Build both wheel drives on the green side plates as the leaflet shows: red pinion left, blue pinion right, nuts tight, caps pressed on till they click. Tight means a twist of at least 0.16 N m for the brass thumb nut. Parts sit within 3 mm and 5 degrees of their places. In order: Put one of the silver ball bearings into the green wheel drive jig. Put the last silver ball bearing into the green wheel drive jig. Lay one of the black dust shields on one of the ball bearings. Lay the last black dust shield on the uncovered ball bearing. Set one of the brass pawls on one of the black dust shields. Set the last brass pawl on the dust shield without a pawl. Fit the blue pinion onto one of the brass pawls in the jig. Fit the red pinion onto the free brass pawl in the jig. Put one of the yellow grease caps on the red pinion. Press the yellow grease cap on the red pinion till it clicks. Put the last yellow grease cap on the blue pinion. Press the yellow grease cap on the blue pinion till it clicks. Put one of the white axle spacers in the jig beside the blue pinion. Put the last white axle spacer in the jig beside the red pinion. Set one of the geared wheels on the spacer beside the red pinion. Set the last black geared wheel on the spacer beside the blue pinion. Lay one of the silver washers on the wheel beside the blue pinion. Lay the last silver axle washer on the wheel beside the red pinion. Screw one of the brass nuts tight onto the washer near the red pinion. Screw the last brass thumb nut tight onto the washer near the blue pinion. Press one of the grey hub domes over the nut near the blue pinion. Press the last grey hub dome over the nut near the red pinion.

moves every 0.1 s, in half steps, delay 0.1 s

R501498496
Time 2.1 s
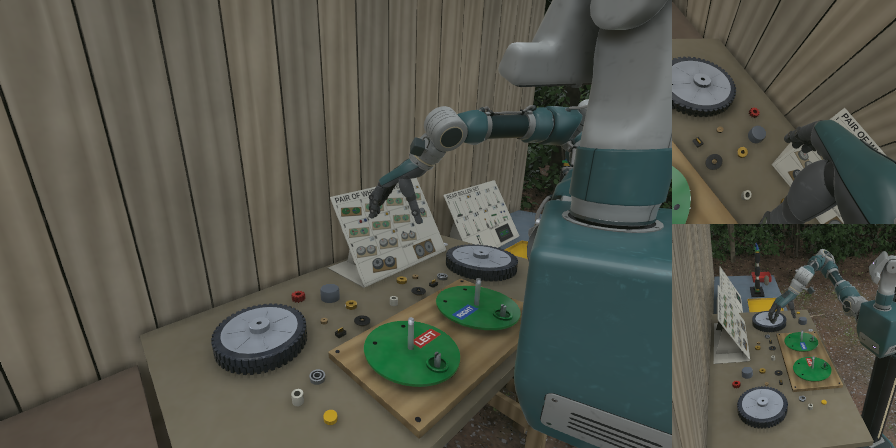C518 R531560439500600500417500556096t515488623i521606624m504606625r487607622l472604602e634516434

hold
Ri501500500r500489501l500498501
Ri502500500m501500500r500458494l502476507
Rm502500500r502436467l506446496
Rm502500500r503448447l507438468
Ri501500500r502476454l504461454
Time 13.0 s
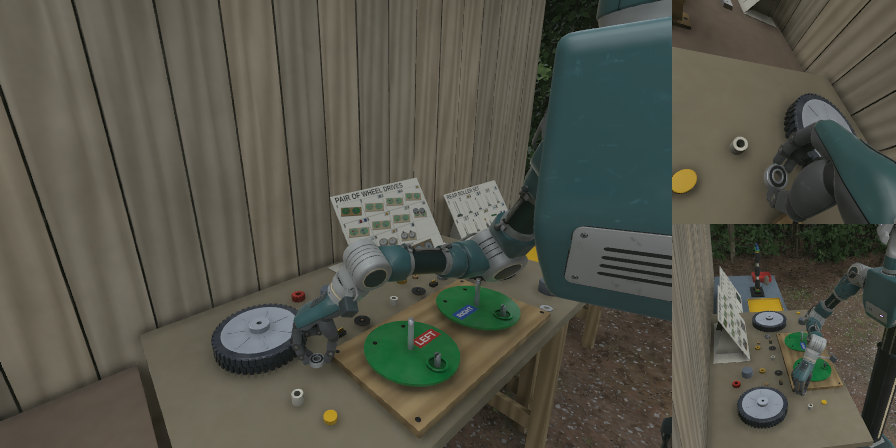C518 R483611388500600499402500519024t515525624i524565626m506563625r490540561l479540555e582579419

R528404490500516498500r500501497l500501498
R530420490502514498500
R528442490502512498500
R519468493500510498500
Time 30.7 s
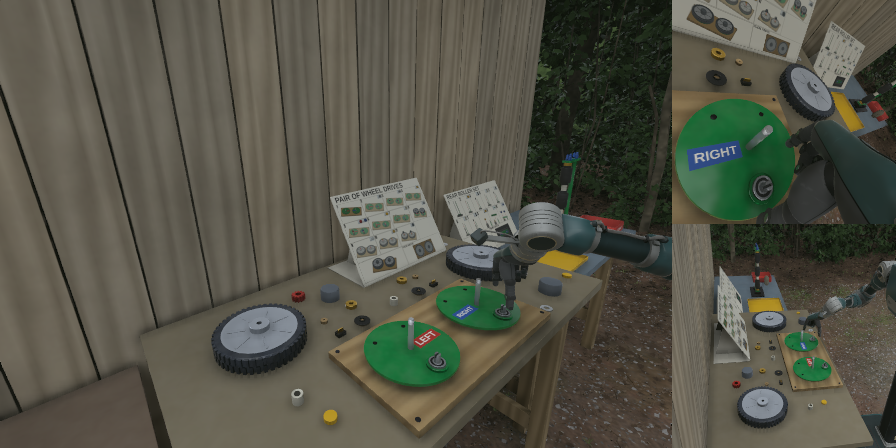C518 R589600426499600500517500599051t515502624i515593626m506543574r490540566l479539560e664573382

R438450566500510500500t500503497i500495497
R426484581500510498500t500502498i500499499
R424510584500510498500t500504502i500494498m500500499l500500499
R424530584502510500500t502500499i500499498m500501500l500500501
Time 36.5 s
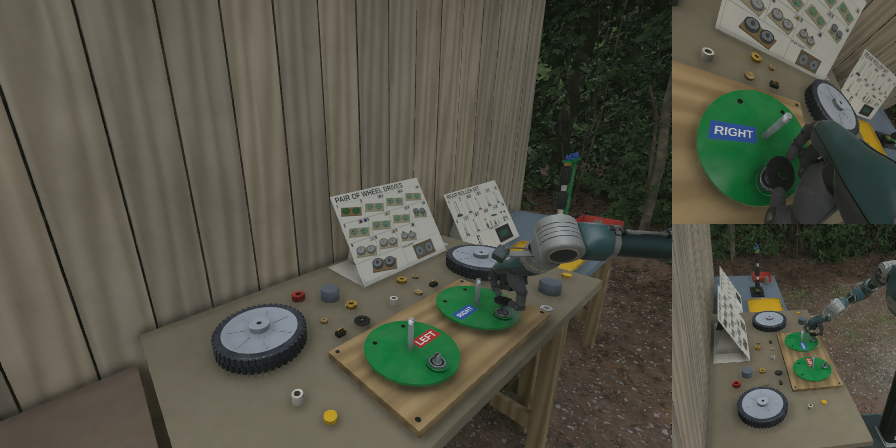C518 R591611422499600500486499599022t517521607i517571608m506545563r490542556l478542551e677564379

R500512498
R500510498
R498508498
R498504498
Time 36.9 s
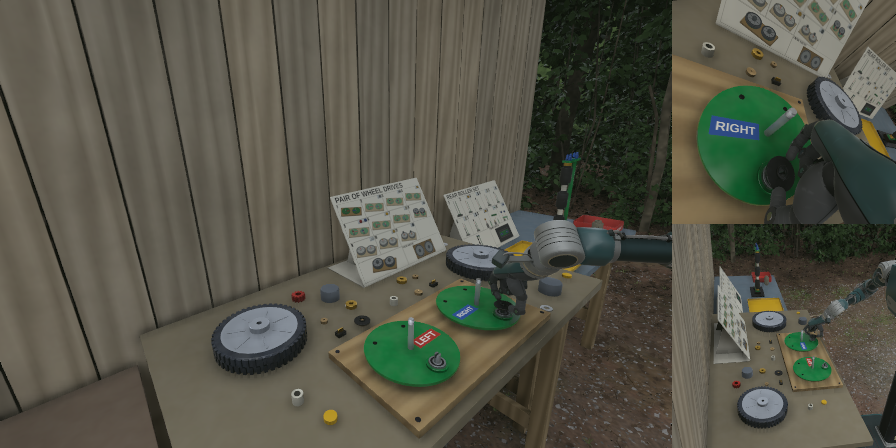C518 R591613422499600500486499599022t517521607i517571608m506545563r490542556l478542551e677565378

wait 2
R500504498
hold
Rt499507498m500500499r500501499
R498504500
R496504497
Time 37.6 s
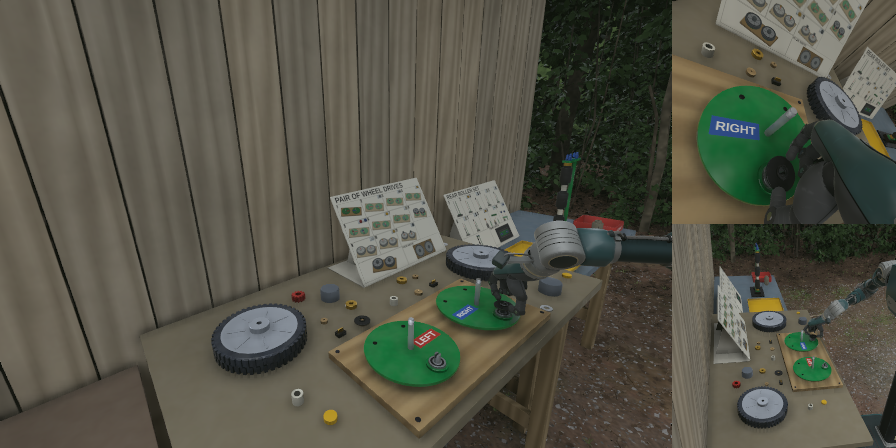C518 R591613423499600501486499599022t517521607i517571608m506545563r490542556l478542551e677564378

hold
R499504496
hold
R501504494
R503504496
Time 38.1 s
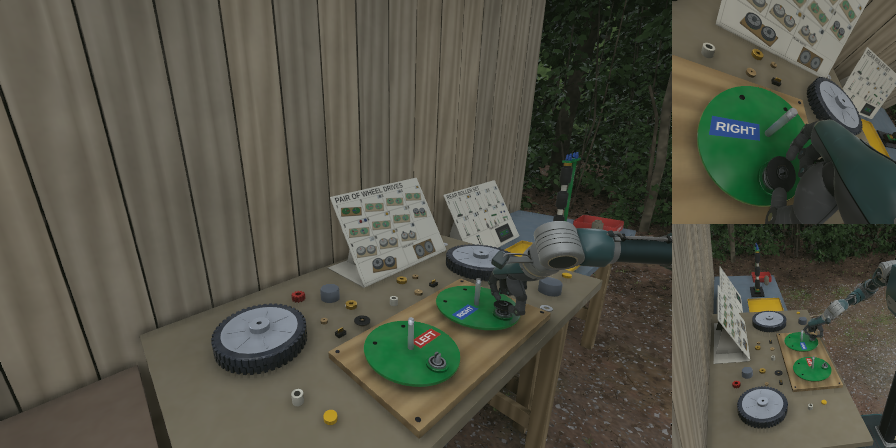C518 R591613423499600501486499599022t516521607i517571608m506545562r490543556l478542551e677565378

hold
R500504498
hold
hold
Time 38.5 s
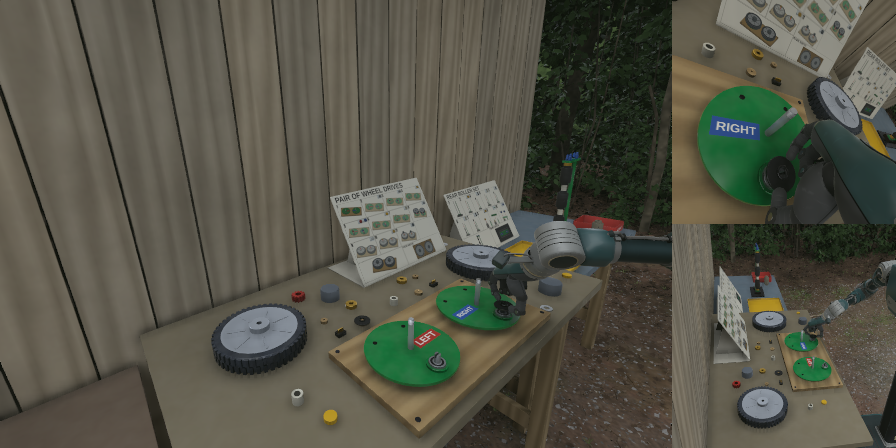C518 R591613422499600501486499599022t516521607i517571607m506545562r490543556l478542551e677565378

hold
R498494498
R498484498
R498480498
